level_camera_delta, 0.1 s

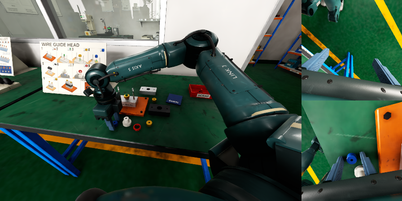R -152 330 282, 0 100 0, 15 0 99, 42. L -452 104 -61, 0 100 0, -88 0 -47, 110. Base. Head -28 37. Camera 344, 0 60 80, 100 0 0

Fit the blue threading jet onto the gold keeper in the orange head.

R501500500500500500461 L500500500 B500500500
